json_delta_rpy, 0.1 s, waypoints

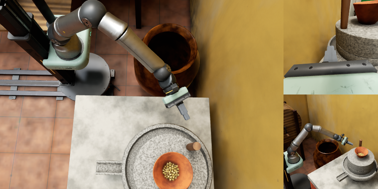R 663 -421 962, 50 -83 -25, -86 -52 0, 0. Base. Camera 473 -581 1944, -1 25 -97, 100 3 0

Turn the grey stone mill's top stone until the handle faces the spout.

{"arm": {"position": {"x": -5.4, "y": -26.8, "z": -8.1}, "rotation": {"roll": -0.1, "pitch": -0.1, "yaw": -13.5}}, "base": {"forward": -0.4, "left": 0.0, "turn_left": 0.0}}
